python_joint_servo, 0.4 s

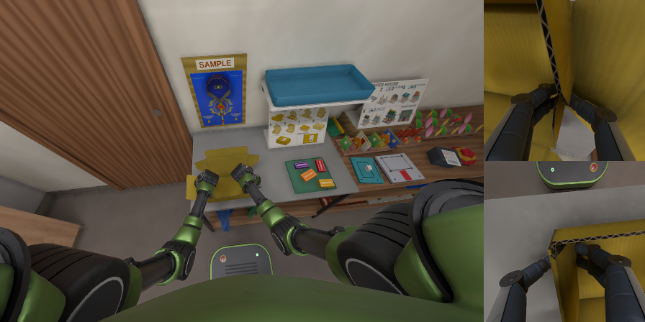R joints -25 9 74 -35 -98 -67, 477 -100 807, 0 4 -100, -3 100 4, 22, tips 0 -16 143, 12 23 146, -12 23 146. L joints -16 3 82 -34 -80 -62, 530 146 811, 31 -17 -94, 2 99 -17, 0, tips 0 3 142, 12 -10 147, -12 -10 146. Torso joints 733. Base. Head -6 57. Camera 102 -7 1725, 54 -5 -84, -10 -99 0
right.servo_j([-0.434, 0.164, 1.289, -0.604, -1.715, -1.175])
right.gripper.move(0.022)
right.move_thumb(0.000, -0.016, 0.143)
right.move_index(0.012, 0.023, 0.146)
right.move_middle(-0.012, 0.023, 0.146)
left.servo_j([-0.276, 0.049, 1.428, -0.599, -1.390, -1.090])
left.gripper.move(0.000)
left.move_thumb(0.000, 0.003, 0.142)
left.move_index(0.012, -0.010, 0.147)
left.move_middle(-0.012, -0.010, 0.146)
torso.move(0.733)
base.move(0.000, 0.000, 0.000)
head.move(-0.100, 1.000)

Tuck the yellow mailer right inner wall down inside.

right.servo_j([-0.428, 0.159, 1.290, -0.605, -1.709, -1.179])
right.gripper.move(0.003)
right.move_thumb(0.000, -0.001, 0.137)
right.move_index(0.012, 0.004, 0.141)
right.move_middle(-0.012, 0.008, 0.142)
left.servo_j([-0.280, 0.055, 1.410, -0.599, -1.398, -1.091])
left.move_thumb(0.000, -0.022, 0.126)
left.move_index(0.012, 0.015, 0.134)
left.move_middle(-0.012, 0.014, 0.134)
head.move(-0.098, 1.000)
